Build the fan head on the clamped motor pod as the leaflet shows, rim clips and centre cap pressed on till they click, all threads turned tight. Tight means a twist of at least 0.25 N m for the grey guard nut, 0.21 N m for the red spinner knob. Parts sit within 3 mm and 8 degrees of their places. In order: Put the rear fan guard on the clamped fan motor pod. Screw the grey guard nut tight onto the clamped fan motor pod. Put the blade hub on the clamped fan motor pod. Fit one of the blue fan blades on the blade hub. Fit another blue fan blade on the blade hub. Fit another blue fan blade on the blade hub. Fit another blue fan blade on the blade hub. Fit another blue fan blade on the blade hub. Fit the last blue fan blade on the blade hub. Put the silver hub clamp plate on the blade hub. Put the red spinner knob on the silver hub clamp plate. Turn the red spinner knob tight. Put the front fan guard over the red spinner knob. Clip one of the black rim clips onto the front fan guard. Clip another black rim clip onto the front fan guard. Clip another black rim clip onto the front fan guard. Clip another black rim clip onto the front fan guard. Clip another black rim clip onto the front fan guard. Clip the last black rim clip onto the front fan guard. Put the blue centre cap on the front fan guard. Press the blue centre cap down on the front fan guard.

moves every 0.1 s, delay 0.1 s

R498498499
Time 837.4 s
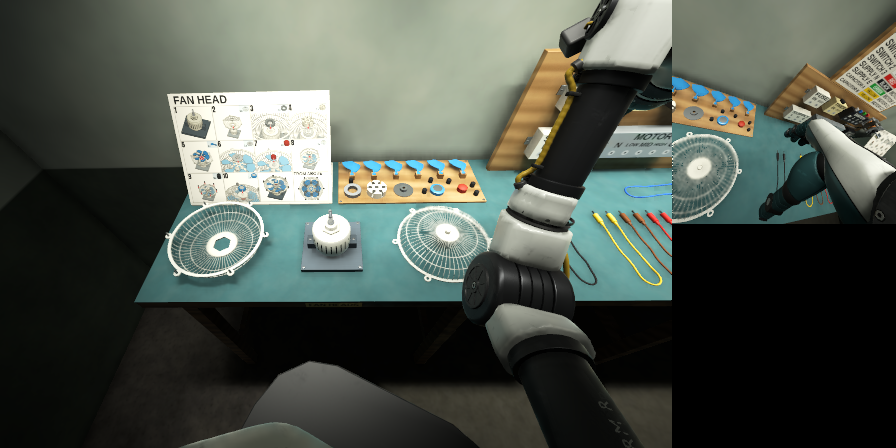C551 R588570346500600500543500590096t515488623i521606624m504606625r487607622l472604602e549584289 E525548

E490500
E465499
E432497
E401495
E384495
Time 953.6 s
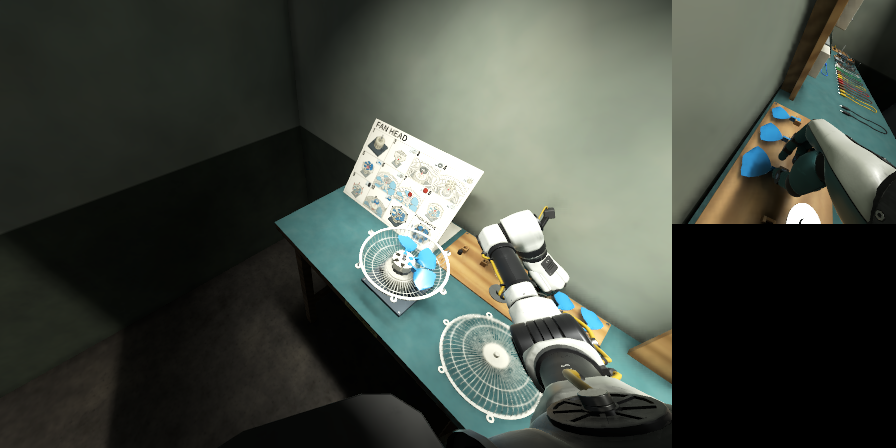C546 R635667352520597516563500422004t515533624i516561625m507543574r490540566l478539560e578611289 E485546

hold
hold
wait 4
R499503500
R499509500
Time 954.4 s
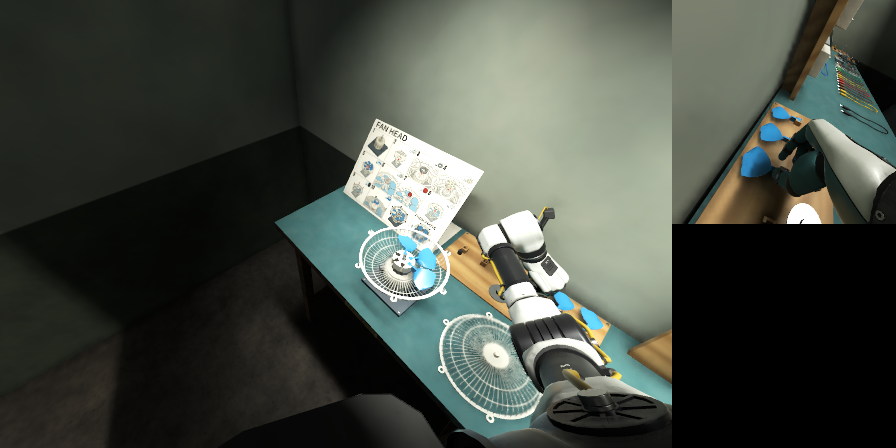C546 R635667352520597516563500422004t515533624i516561625m507543574r490540566l478539560e578611289 E485546

R499511500
R499509500
R499506500
R499504499
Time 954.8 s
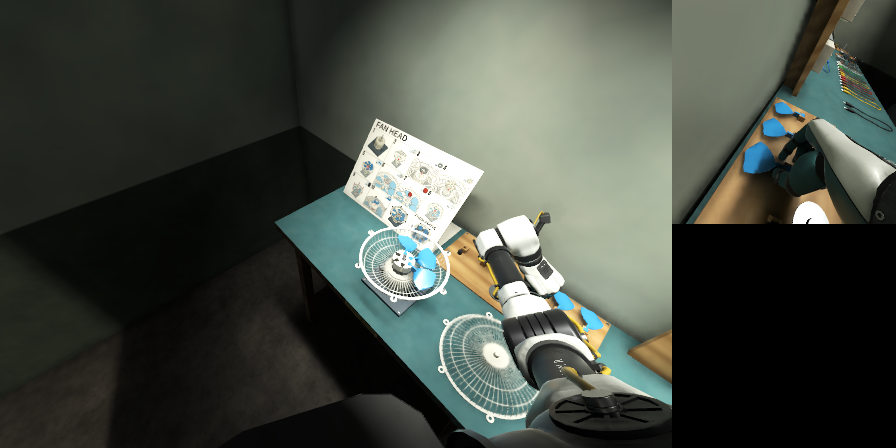C546 R635672352520597516563500422004t515533624i516561625m507543574r490540566l478539560e575611291 E485546

hold
R499499498
hold
hold
hold
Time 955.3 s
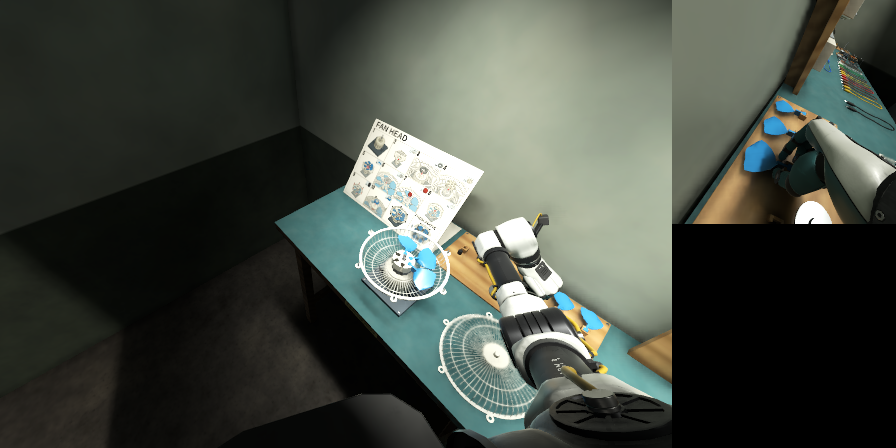C546 R635673352520597516563500422004t515533624i516561625m507543574r490540566l478539560e575612292 E485546

Rt500504500i500496500
hold
Rt500504500i500496500
Rt500504500i500495500
hold
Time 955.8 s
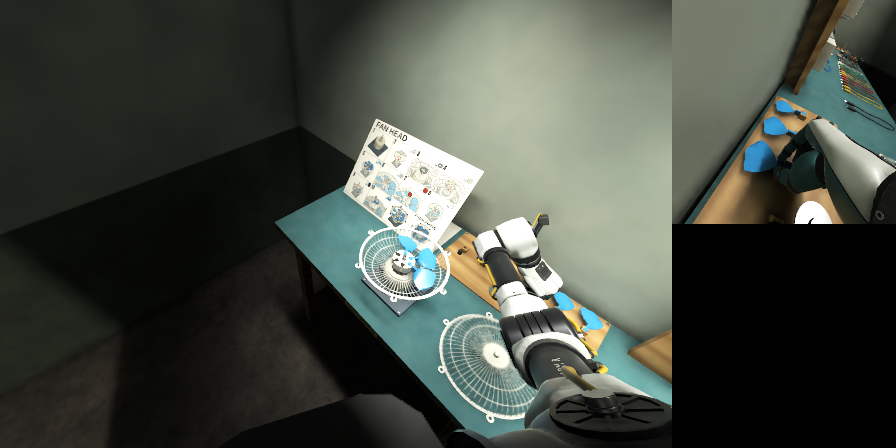C546 R635673352520597516563500422000t515537624i516556626m507543574r490540566l478539560e575612292 E485546

Rt500504500i500495500
Rt500502500i500500499
Rt501504499i501495498
Rt501508497i502491496m500500498r500501498l501501498
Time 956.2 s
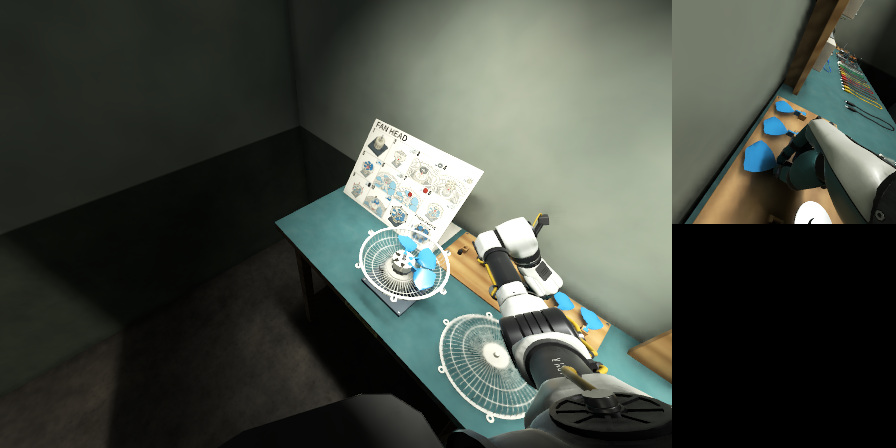C546 R635673352520597516563500422000t515538625i516555626m507543574r490540566l478539560e575612292 E485546

Rt501511496i502487496m500500497r500500497l501501497
Rm500500497r500500497
Rm500500497r500500497l501500497
Rm500500497r500500497
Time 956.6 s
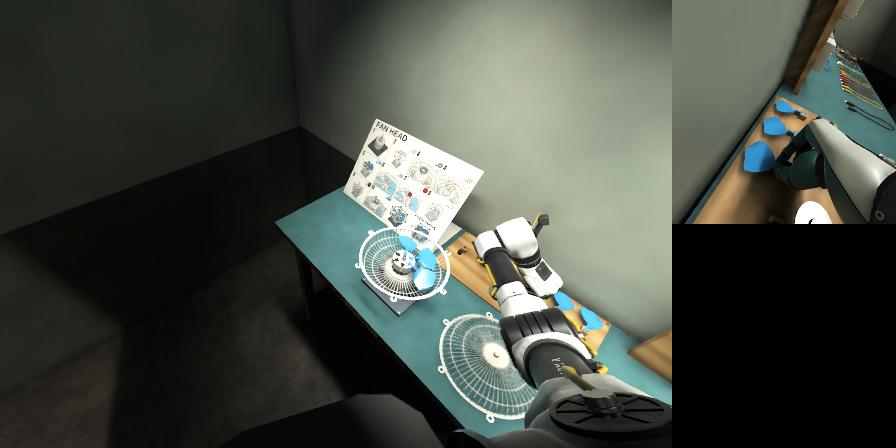C546 R635673352520597516563500422000t515539624i516553626m507543570r490540562l479539557e575612292 E485546

Rm500500497r500500497l500500498
Rm500500497r500500497l500500498
hold
Rm500500498l501499500
hold
Rr500501499
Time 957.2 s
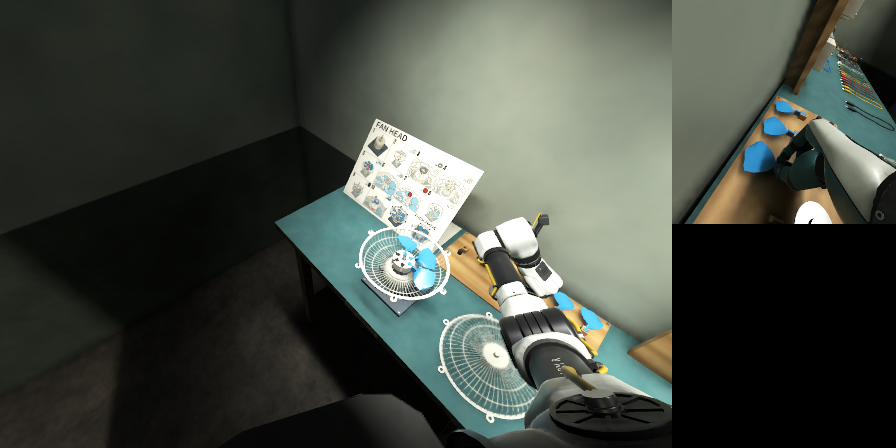C546 R635673352521597516563500422000t515539624i516553626m507543565r490541558l479539554e575612292 E485546

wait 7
R498487499500499500500
R496476500500497500500
R489468501500490499500
R479466503500483498500
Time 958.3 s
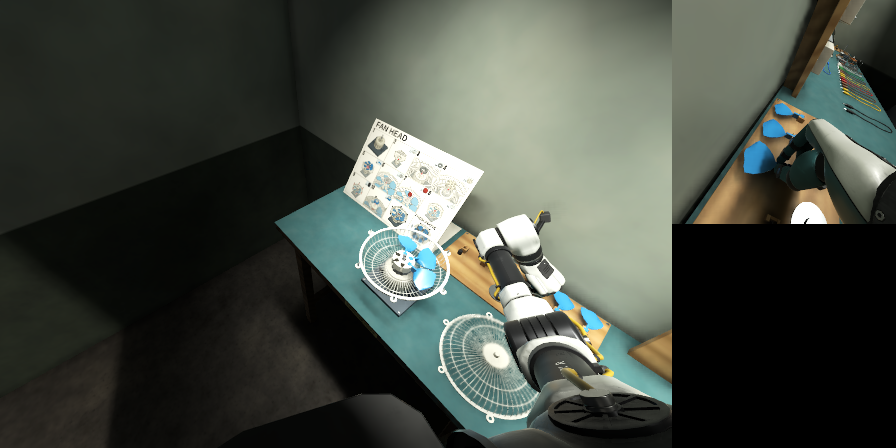C546 R634667352520597517565499424000t515539624i516553626m507543565r490541558l479539554e579612287 E485546

R467465504499477498500
R457465508498474498500
R450469511499474499500
R445472512500475499500
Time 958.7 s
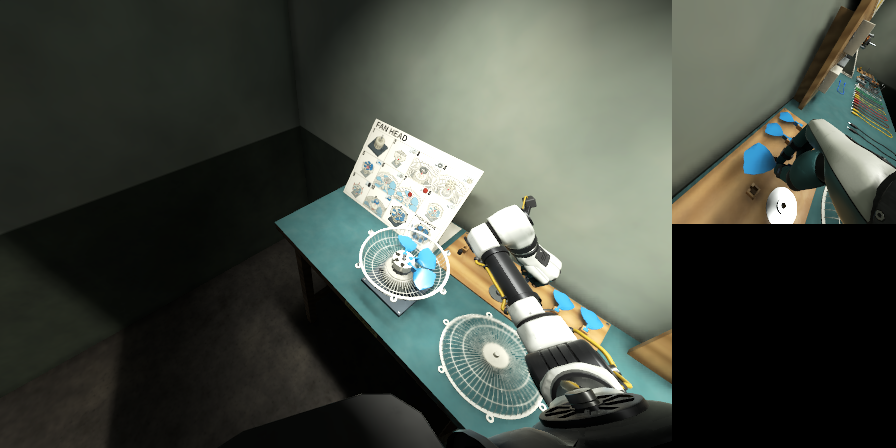C546 R620654355517596521586496449000t515539624i516553626m507543565r490541558l479539554e581616277 E485546

R444475511500478499500
R444478510501479498500
R442479508502480499500
R442480505502481499500
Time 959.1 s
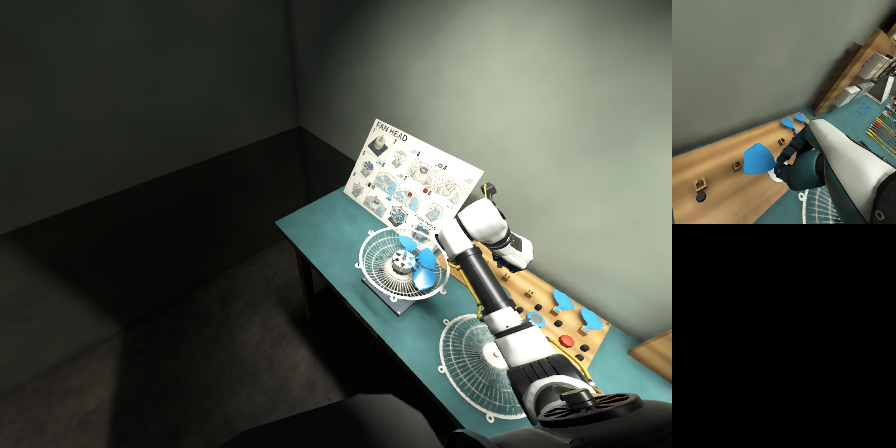C546 R597644360511596527598494479000t515539624i516553626m507543565r490541558l479539554e571623275 E485546

R442481503502482500500
R442483502502482501500
R441485502502481503500
R441488502501479504500
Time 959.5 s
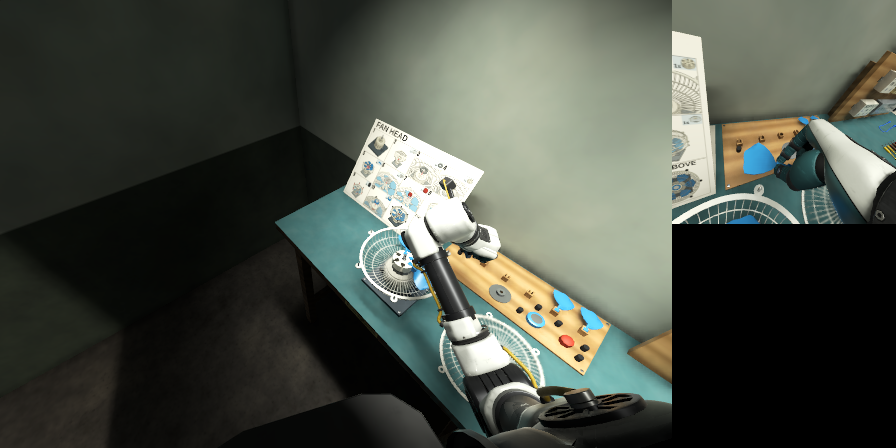C546 R574637362503595531600495504000t515539624i516553626m507543565r490541558l479539554e553630275 E485546

R441493504500476505500
R442498508499474506500
R444505511499472506500
R449510513498471505500
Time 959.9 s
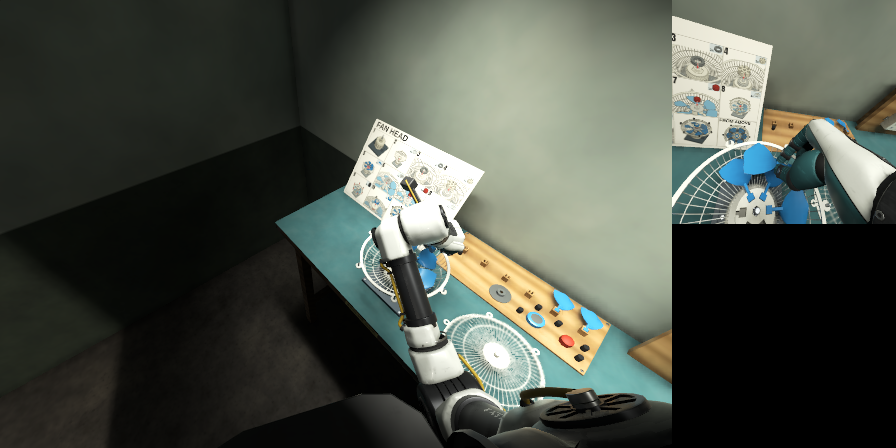C546 R549635365486595529593502538000t515539624i516553626m507543565r490541558l479539554e536632273 E485546

R463513509498478501500
R478513505498486498500
R490510501499494498500
R496505499500497499500
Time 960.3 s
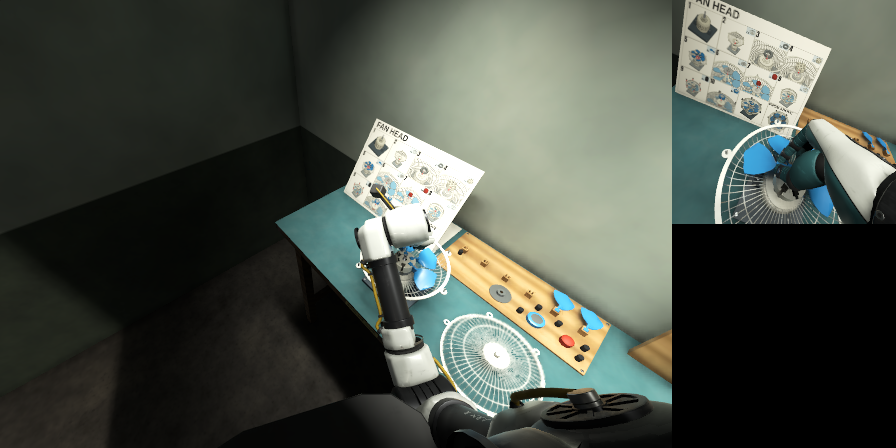C546 R536641368479596521579504561000t515539624i516553626m507543565r490541558l479539554e530632272 E485546

hold
R499499499
hold
hold
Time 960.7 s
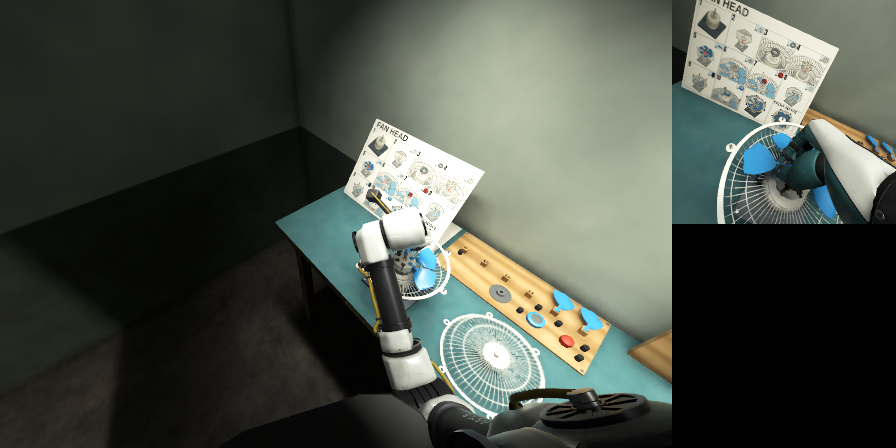C546 R536642368479596521578504562000t515539624i516553626m507543565r490541558l479539554e530633271 E485546

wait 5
R499499498501501499500
R499502498502504498500
R499504497504507498500
R499503497
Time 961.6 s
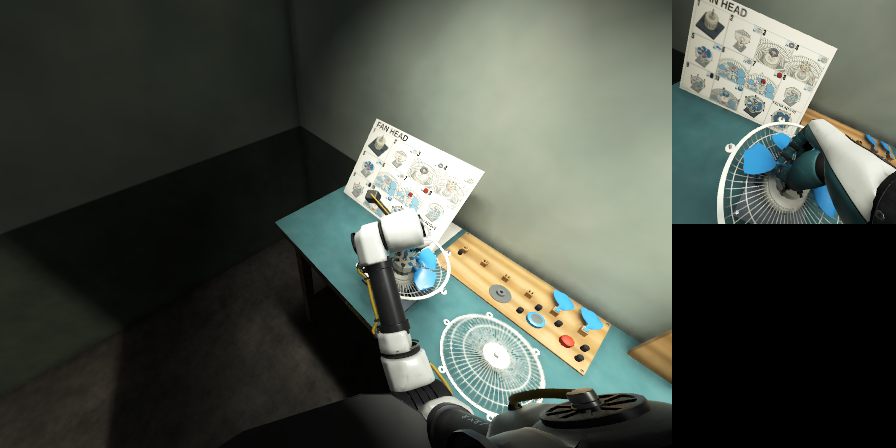C546 R535642368481595523580502560000t515539624i516553626m507543565r490541558l479539554e528633269 E485546

R499502498502502499500
R499501500
hold
R500499500
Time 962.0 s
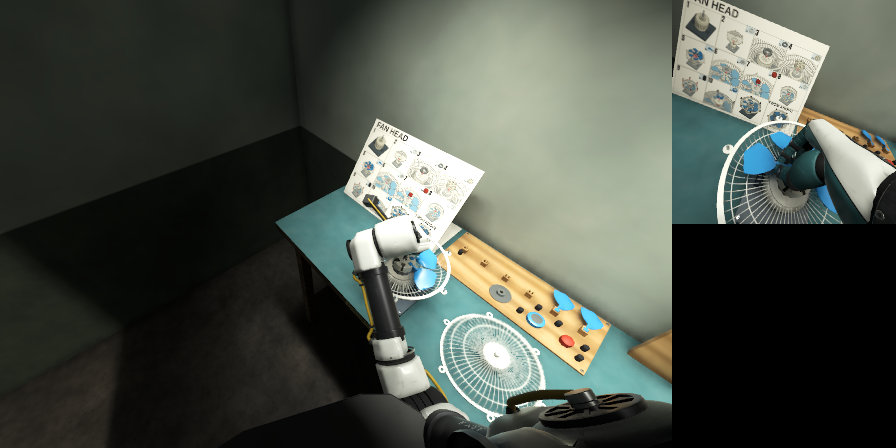C546 R536644367483595526582499557000t515539624i516553626m507543565r490541558l479539554e527633268 E485546

R501499500
R501499499
R500499498
R498499498
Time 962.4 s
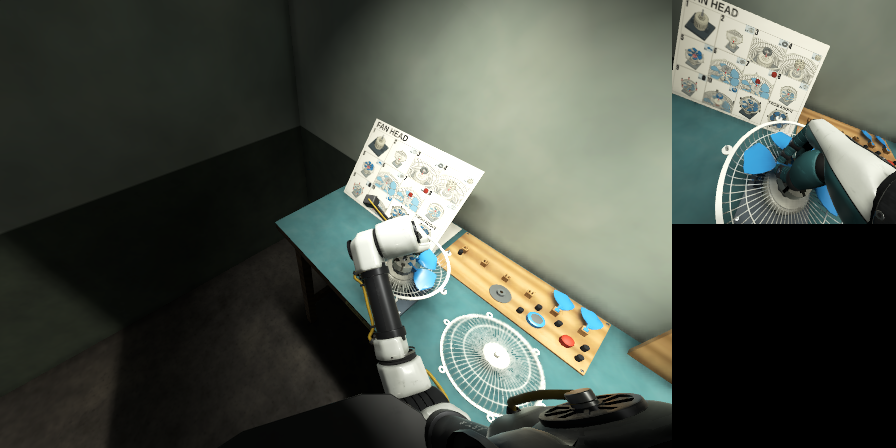C546 R536644367483595526582499557000t515539624i516553626m507543565r490541558l479539554e528633268 E485546

hold
R498500500
hold
hold
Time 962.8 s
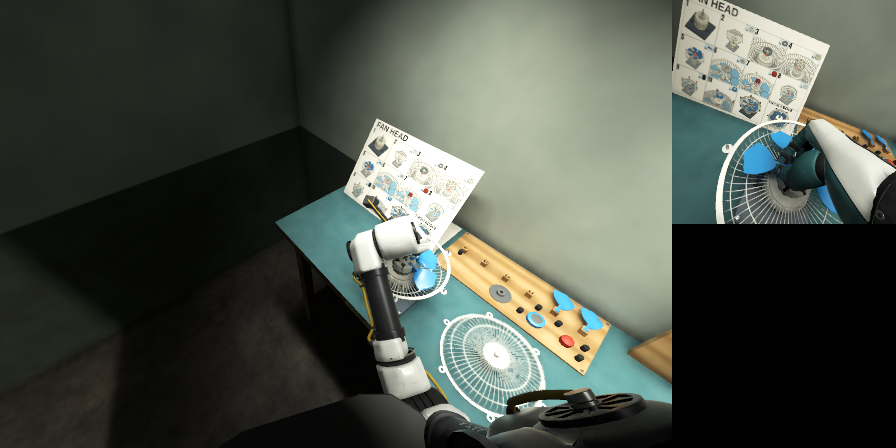C546 R536645367483595526582499557000t515539624i516553626m507543565r490541558l479539554e528633268 E485546

R499500499
R499501499
R499503499
R499503499
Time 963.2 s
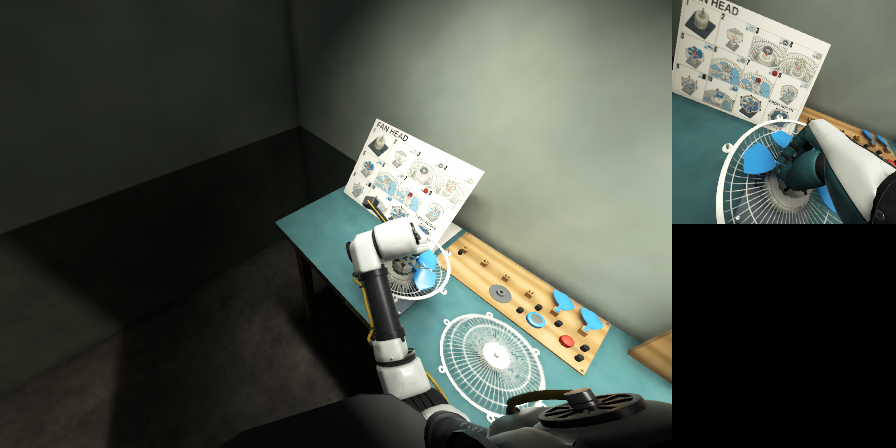C546 R536645367483595526582499557000t515539624i516553626m507543565r490541558l479539554e528634267 E485546

R499504499
R499503499500499500500
R499502499
R499501499
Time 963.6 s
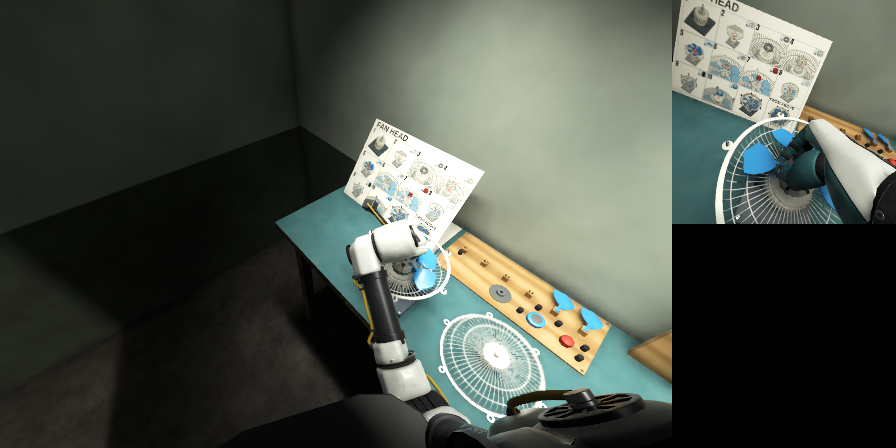C546 R536647367483595526582499558000t515539624i516553626m507543565r490541558l479539554e528634266 E485546

R499501499
hold
hold
hold
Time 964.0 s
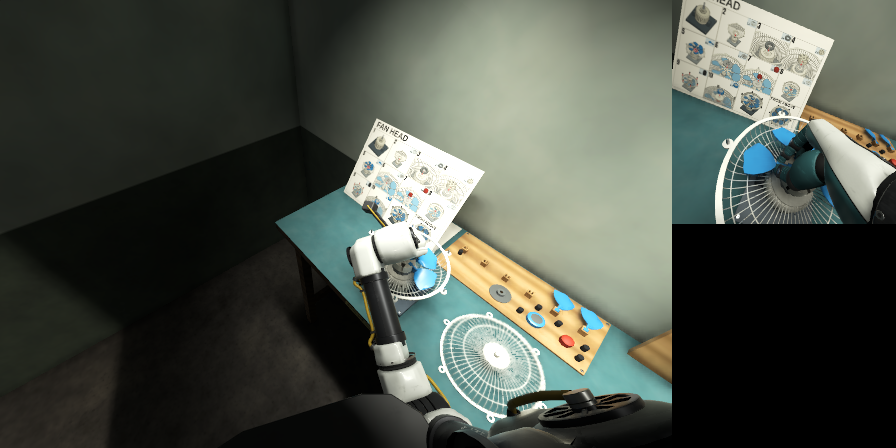C546 R535648367483595526582499558000t515539624i516553626m507543565r490541558l479539554e528634266 E485546

Rt501506498i501494498
Rt500501500i500499500
Rt500498500i500502500
Rt500496500i500504500
Rt500493500i499508499m500500502r500500502l500500501
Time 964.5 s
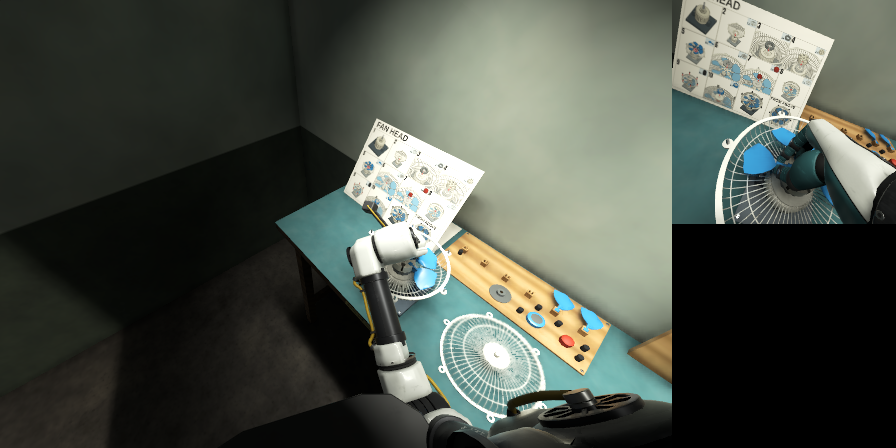C546 R536648367483595526582499558000t514537624i516555626m507543565r490541558l479539554e528634266 E485546

Rt501493500m500499503r500500503l500500503
Rt500497500i499504500m500498504r500500504
Rm500498504r500500502l500500503
R500493499t500501500m500500502r500500502l500500503
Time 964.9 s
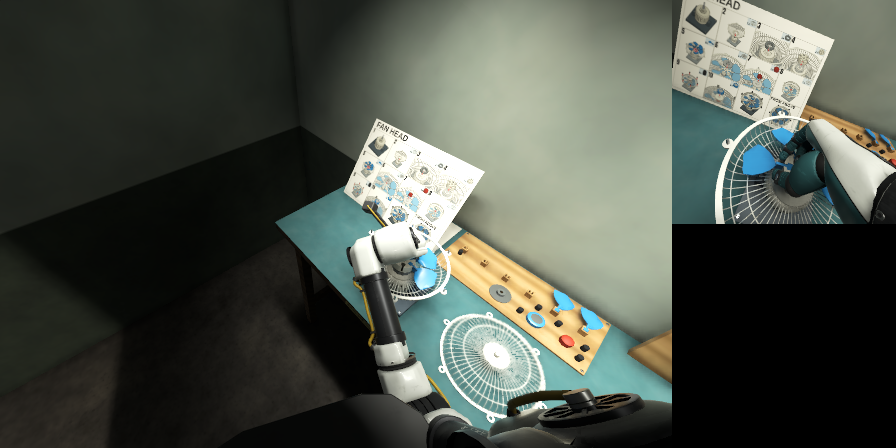C546 R536648367483595526582499558005t515531624i515562625m507542569r491540562l479539557e528634266 E485546

R501482499500502500500m500500502r500500502l500500502
R511474498499507501500
R531474494497515502500m499500502r499500502
R549480491495521503500r499500502
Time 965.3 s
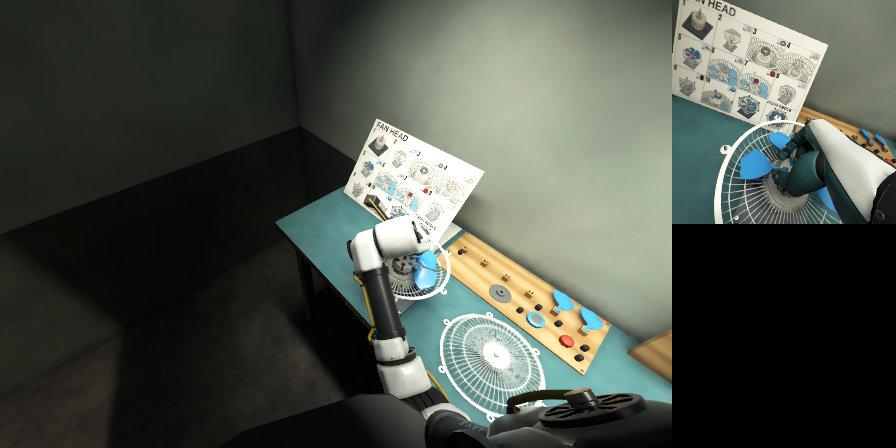C546 R539641367483595526585501552004t515532624i515562626m507541571r491540564l479538559e532633271 E485546

R559486489496522502500m500501501
R563493489497520500500m500501501r500500501
R563498488498519497500m500501501
R561501488499518496500m500501501
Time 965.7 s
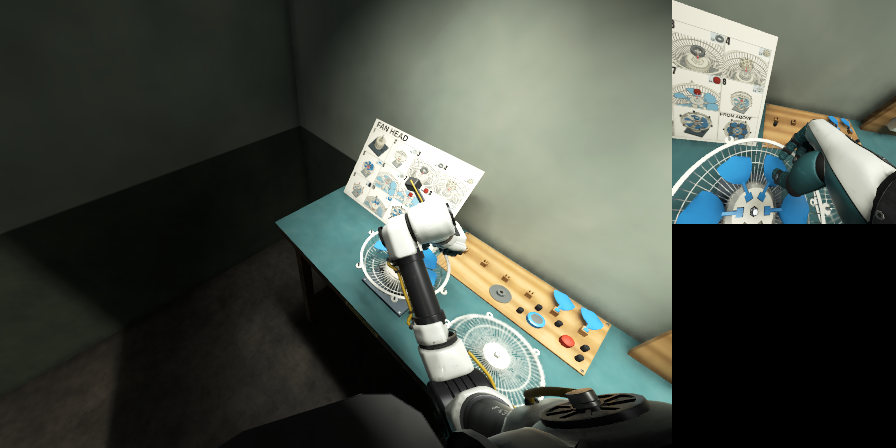C546 R563637362489596526597504525005t515532624i515562626m506542573r490540566l479539559e556629274 E485546

R560505488500518496500m500501501
R560508487500518496500m500501501
R560512486500519496500
R559514485499520496500
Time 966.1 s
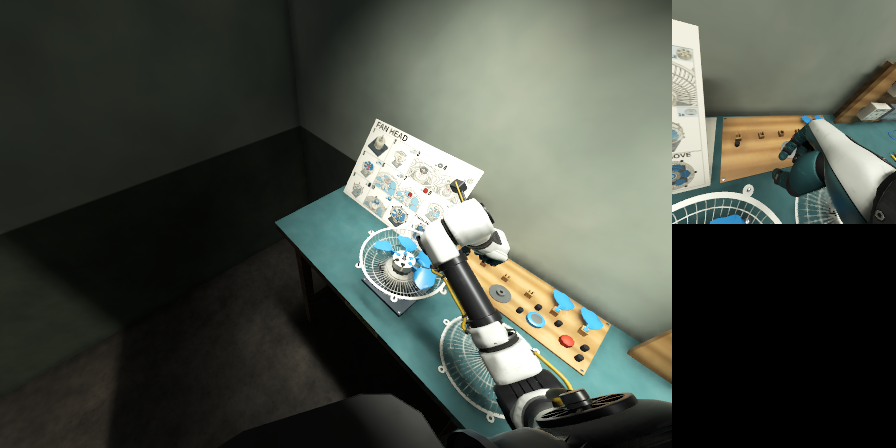C546 R589640357501596527600499499005t515532624i515561626m506543574r490540566l479539559e579621269 E485546

R558516484498522496500
R557516483497523497500
R556518482497525498500
R556518481498525498500
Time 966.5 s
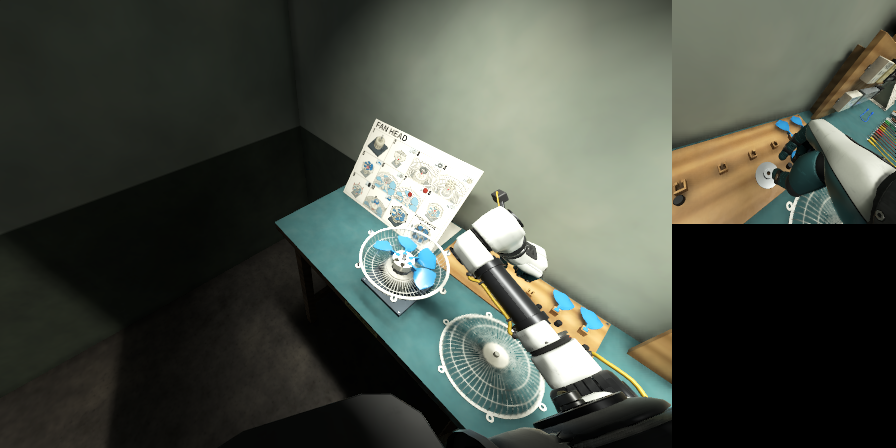C546 R613648351512597522595495469005t515532624i515561626m506544574r490540566l479539559e591612268 E485546

R556520480498526499500
R554522480500526500500
R549526481503526501500
R539526484504522501500
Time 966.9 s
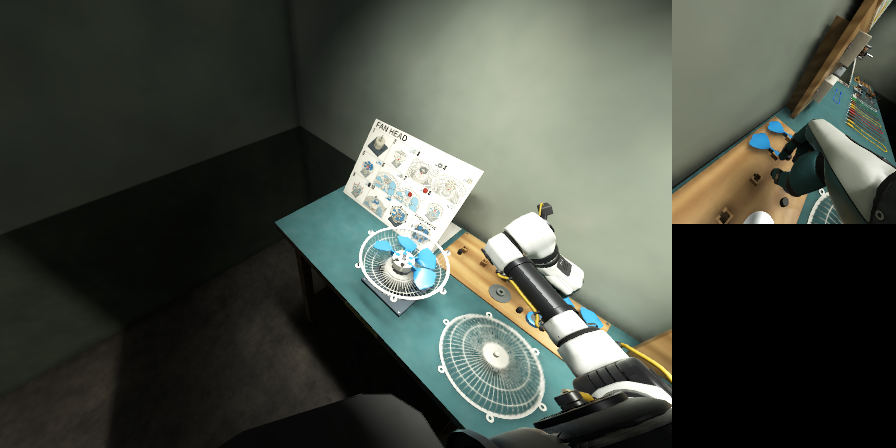C546 R639659342520597515574495433005t515532624i515561626m506544574r490540566l479539559e593608272 E485546

R523523489504515501500
R509516494503508501500
R502509498502504500500
R500502499
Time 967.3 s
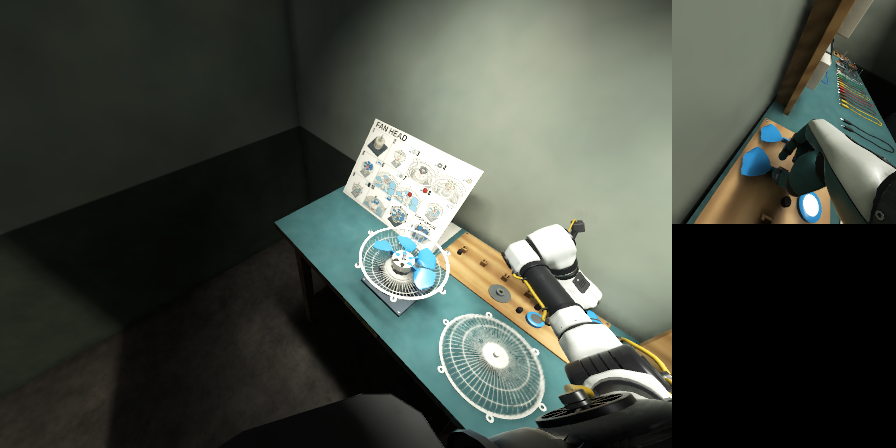C546 R645666338520597516563499423005t515532624i515561626m506544574r490540566l479539559e591608275 E485546

R499500499
hold
hold
hold
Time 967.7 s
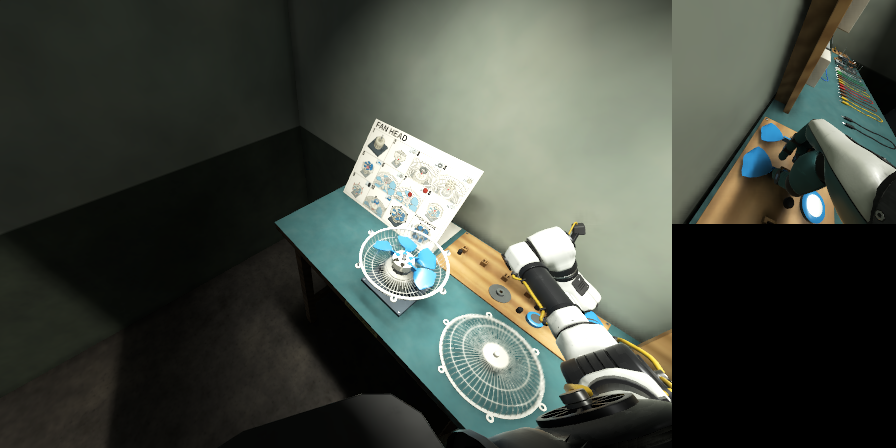C546 R646667338521596516563499422005t515532624i515561626m506544574r490540566l479539559e591609275 E485546

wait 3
R498503500500500501500
R498508501
R498510501501500501500
R499509500
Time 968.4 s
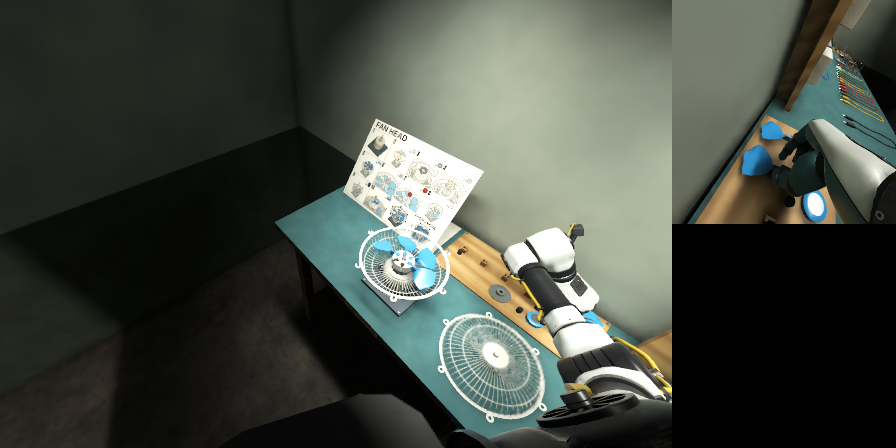C546 R645670339520597516563500422005t515532624i515561626m506544574r490540566l479539559e589610277 E485546

R499506499
R499504499
R499501499
hold
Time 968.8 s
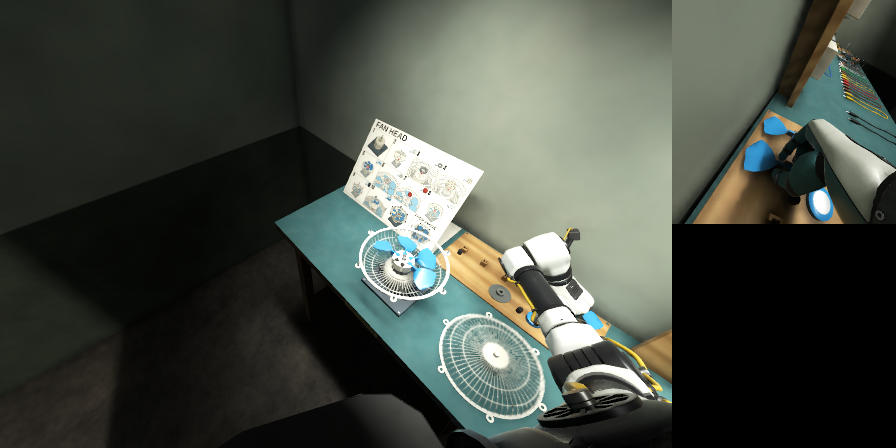C546 R645673339519597516563501422005t515532624i515561626m506544574r490540566l479539559e588611277 E485546

hold
Rt500505500i501494500
hold
Rt500505500i501494500
Rt500504500i501494500
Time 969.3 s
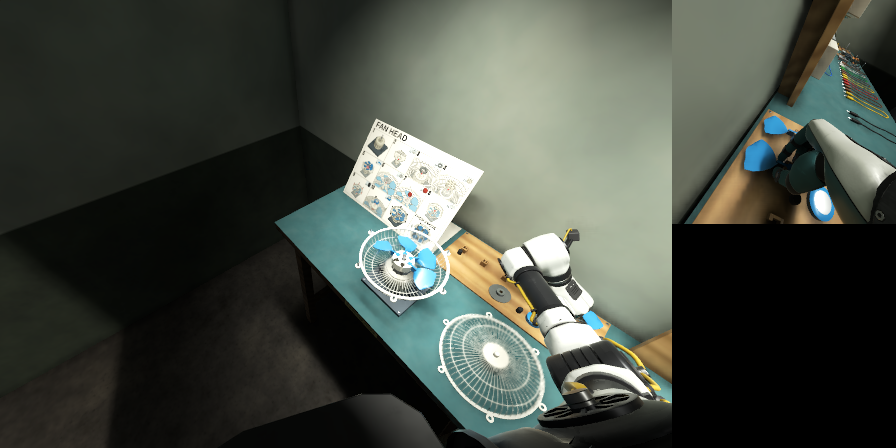C546 R645673339520597517563501422000t515536624i516557626m506544574r490540566l479539559e588611277 E485546

Rt500504500i500497500
Rt500505500i500499499
Rt501503499i501494498
Rt501506498i502489497m500500498r500500499l500501499
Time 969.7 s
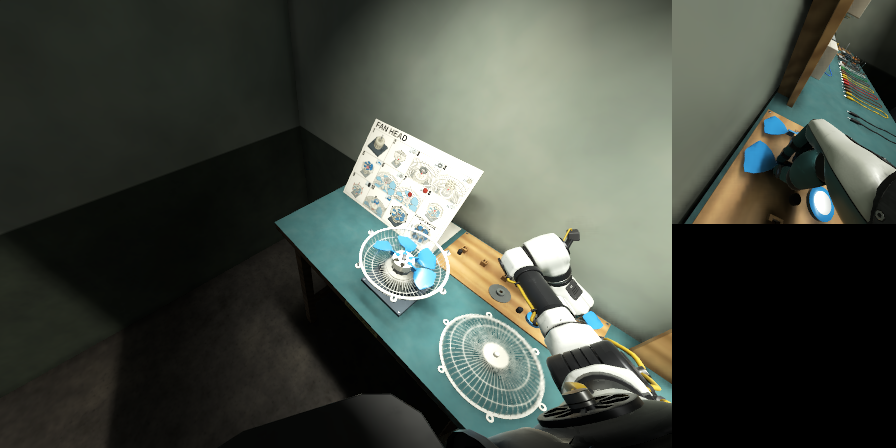C546 R645673339520597517563501422000t515539625i516556626m506544574r490540566l479539559e588611277 E485546

Rt501509496i502485495m500500497r500500497l501500497
Rt501511496i502485495m500500497l501501497
Rm500500497r500500497
Ri502487495m500500497r500500497l501501497
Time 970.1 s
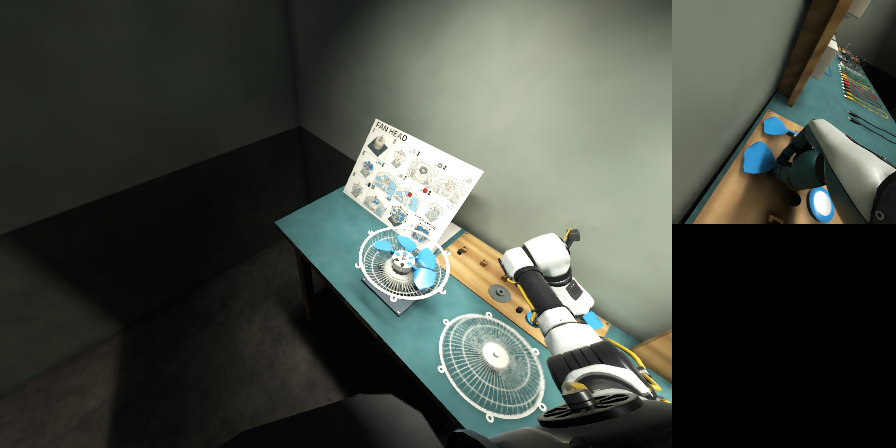C546 R645673339520597516563500422000t515539624i516553626m506544571r490540563l479539557e588611277 E485546

Rm500500497
Rm500500497r500500497l500500498
Rm500500497r500501497l500500498
hold
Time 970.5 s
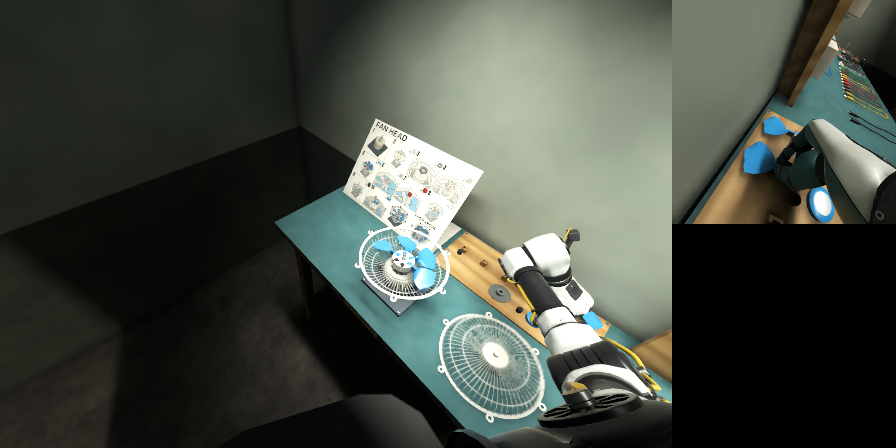C546 R645673339520597516563500422000t515539624i516553626m506544567r490540559l479540554e588611277 E485546

Rm500500498l501499500
Rr500500499
hold
Rl501499501
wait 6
R498487500499498501500
R496477500498495504500
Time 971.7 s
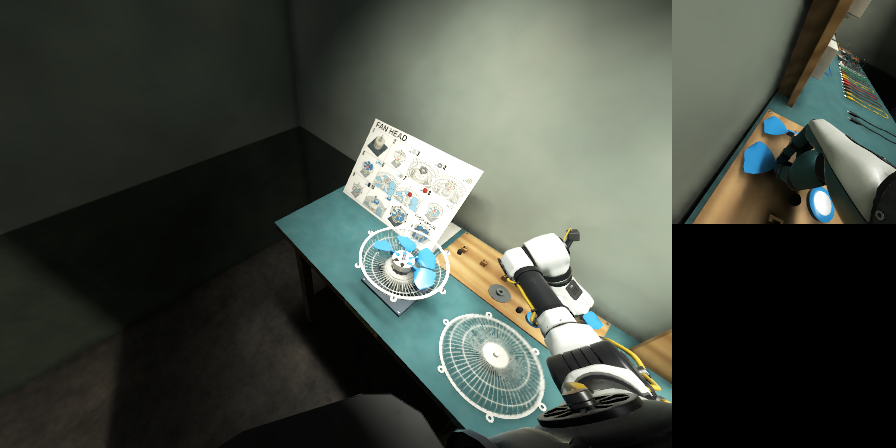C546 R645673339519597516563500422000t515539624i516553626m506544565r490541558l480538554e588610277 E485546

R490472500494488512500
R482474499490479520500
R472476497488474526500
R462477495487472529500
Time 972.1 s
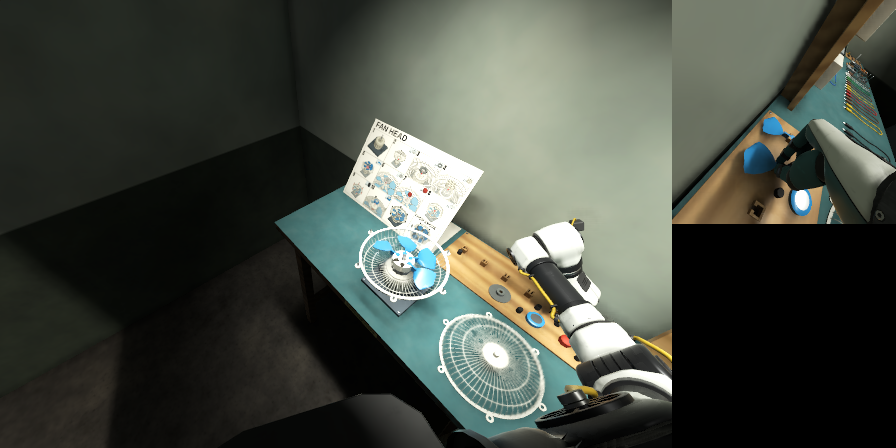C546 R640663339498600509577507437000t514539624i516553626m506544565r490541558l480538554e599601272 E485546

R453479493487471529500
R448481491488470529500
R444482490489470529500
R443481490491470528500
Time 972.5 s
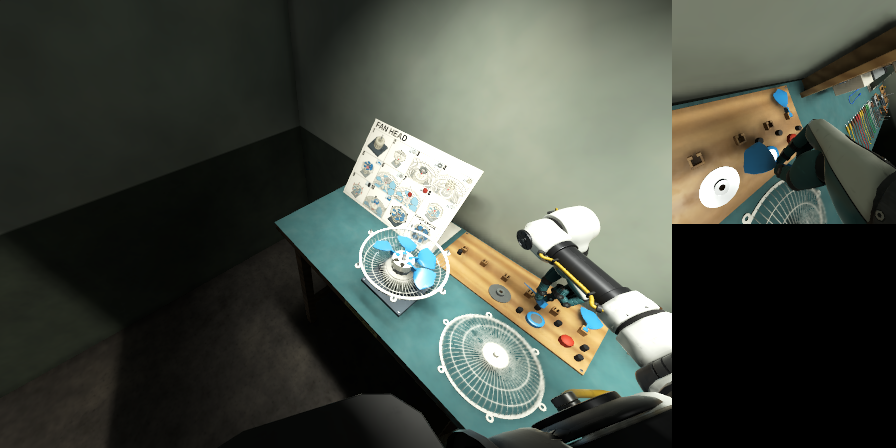C546 R619656335461591484589533468000t514539624i516553626m506544565r490541558l480538554e607590270 E485546

R442480489493470527500
R442480489495469526500
R442479488497469524500
R441478487498468523500
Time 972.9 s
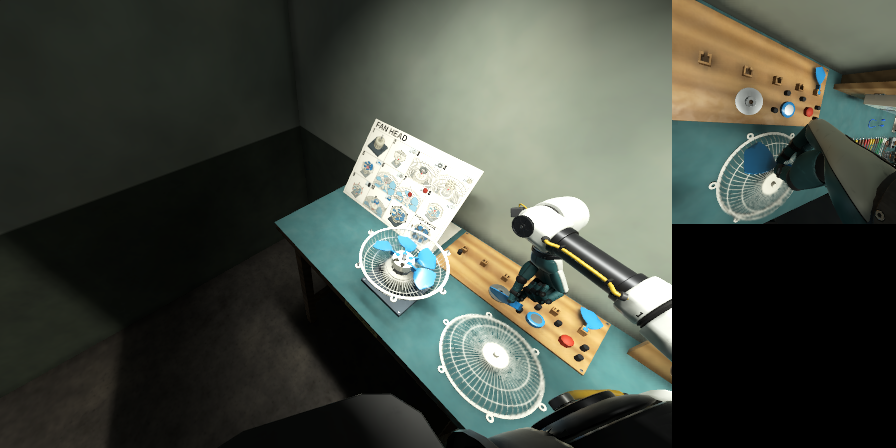C546 R595648330444570456578562501000t514539624i516553626m506544565r490541558l480538554e609584270 E485546

R442477486500468521500
R441476487503468520500
R440476489508467518500
R439477494514466516500
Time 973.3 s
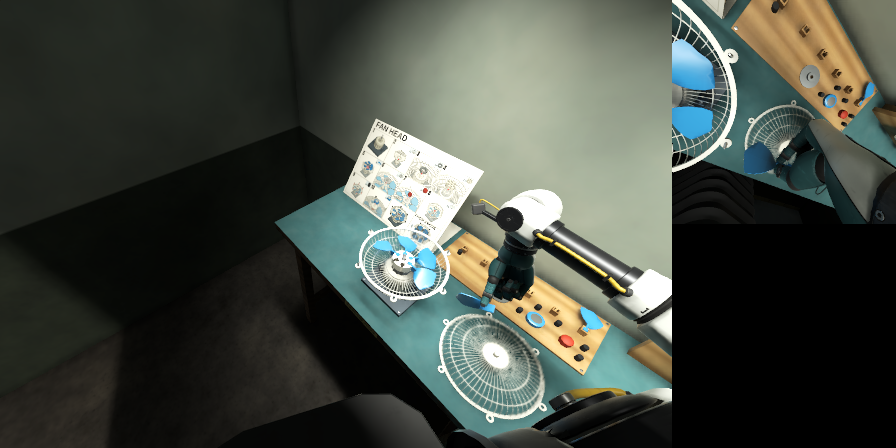C546 R572638324452557433550580532000t514539624i516553626m506544565r490541558l480538554e609584271 E485546

R441480506521469514500
R444483519526473513500
R451488533530479511500
R458493543531485510500
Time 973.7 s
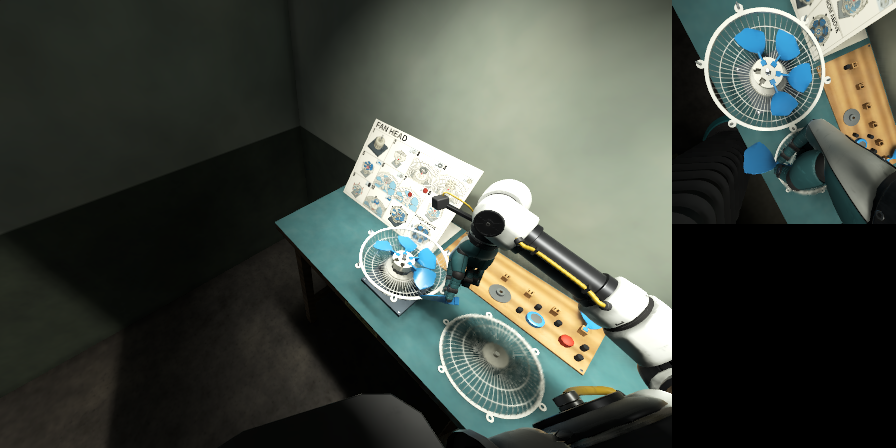C546 R550632329469571436514569571000t514539624i516553626m506544565r490541558l480538554e599600273 E485546

R465500548531489508500
R469507550532490507500
R474515545532492504500
R478519538530493501500
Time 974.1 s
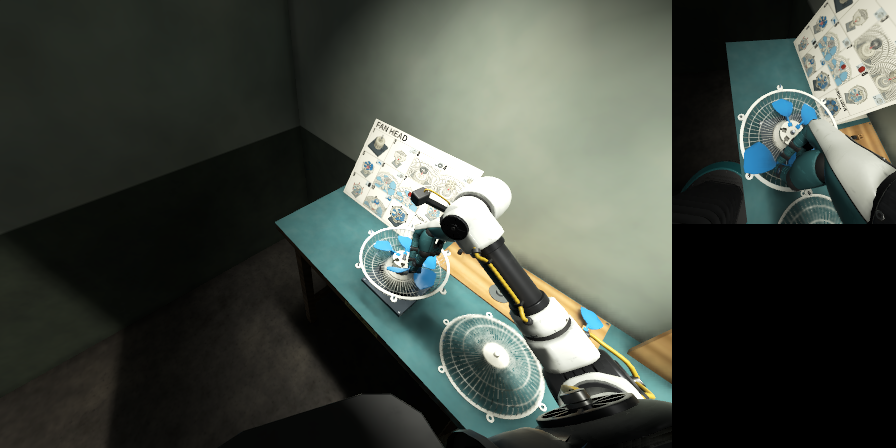C546 R537633349469589467494533594000t514539624i516553626m506544565r490541558l480538554e579619274 E485546

R486520523523496499500
R492517511515498499500
R497511503508500500500
R499505501
